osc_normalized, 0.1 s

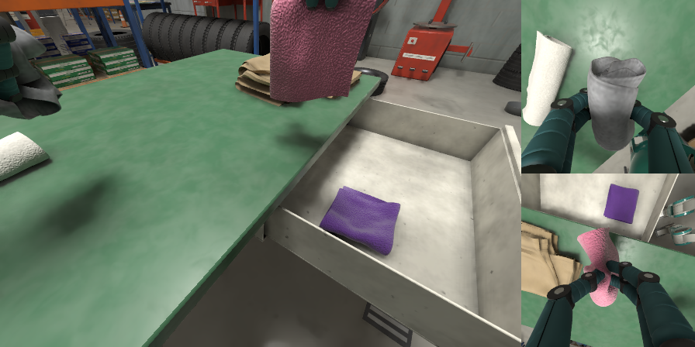R 517 -75 1034, 11 -4 -99, -94 31 -12, 1, tips 0 -13 145, 12 5 147, -12 6 147. L 382 260 975, 0 3 -100, -6 -100 -3, 15, tips 0 21 146, 12 -11 147, -12 -11 147. Base. Head 0 43. Camera 191 1 1038, 73 0 -68, 0 -100 0

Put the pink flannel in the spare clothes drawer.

[0.000, 0.000, 0.000, 0.000, 0.000, 0.000, 1.00, 0.000, 0.000, 0.000, 0.000, 0.000, 0.000, 0.000, 0.000, 0.000, 0.000, 0.000, 0.000, 0.000, 0.000, 0.000, 1.00, 0.000, 0.000, 0.000, 0.000, 0.000, 0.000, 0.000, 0.000, 0.000, 0.005, -0.015, -0.012, 0.000, 0.000]
